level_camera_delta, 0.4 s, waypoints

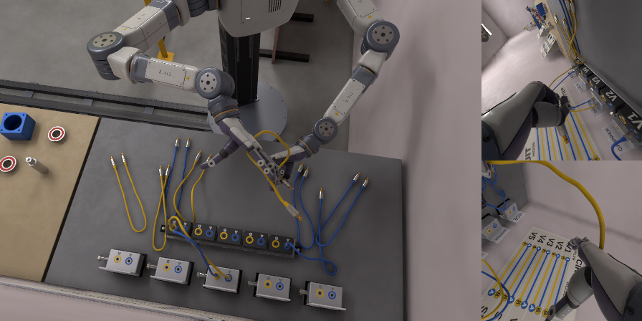R -18 765 268, -28 38 -88, 95 -4 -32, 96, tips 15 -36 107, 21 129 108, 4 130 109, -13 129 105, -30 124 85. L 91 1006 327, -22 24 -95, 97 -2 -23, 0, tips 35 -64 103, 21 -42 64, 5 -41 64, -10 -38 58, -22 -37 54. Base. Camera 1184, -1 92 38, 100 1 0

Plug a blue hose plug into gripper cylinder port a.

R493532516534500493500t500500500i500501499r500501500l500499500 L500500500t498497498i501501498m501501500r500500500l500500501
